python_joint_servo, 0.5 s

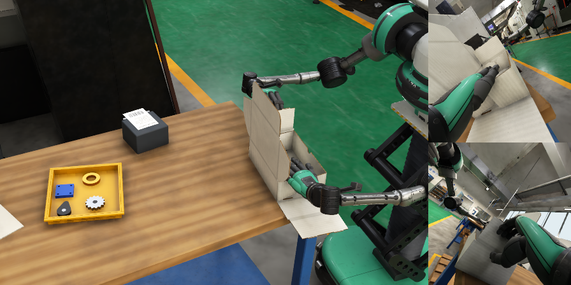R joints 31 32 -12 74 128 -87 -85, 492 -164 960, 3 84 -54, 1 54 84, 45, tips 15 17 124, 21 77 125, 4 77 125, -12 78 122, -27 80 109. L joints 41 19 -19 66 91 -86 -75, 524 91 860, -8 -47 -88, -7 88 -46, 29, tips 53 -104 74, 27 -144 97, 4 -154 102, -18 -145 97, -40 -123 85. Torso joints 266. Base. Camera 1253 1246 1973, -29 -76 -57, -94 34 2
right.servo_j([0.541, 0.563, -0.201, 1.287, 2.235, -1.517, -1.489])
right.gripper.move(0.045)
right.move_thumb(0.015, 0.017, 0.124)
right.move_index(0.021, 0.077, 0.125)
right.move_middle(0.004, 0.077, 0.125)
right.move_ring(-0.012, 0.078, 0.122)
right.move_little(-0.027, 0.080, 0.109)
left.servo_j([0.708, 0.339, -0.324, 1.160, 1.580, -1.507, -1.309])
left.gripper.move(0.029)
left.move_thumb(0.053, -0.104, 0.074)
left.move_index(0.027, -0.144, 0.097)
left.move_middle(0.004, -0.154, 0.102)
left.move_ring(-0.018, -0.145, 0.097)
left.move_little(-0.040, -0.123, 0.085)
torso.move(0.266)
base.move(0.000, 0.000, 0.000)

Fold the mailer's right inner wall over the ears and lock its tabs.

right.servo_j([0.550, 0.533, -0.267, 1.357, 2.135, -1.425, -1.441])
left.servo_j([0.708, 0.330, -0.329, 1.121, 1.576, -1.506, -1.325])
left.gripper.move(0.031)
left.move_thumb(0.056, -0.103, 0.075)
left.move_middle(0.004, -0.153, 0.103)
left.move_little(-0.040, -0.122, 0.086)
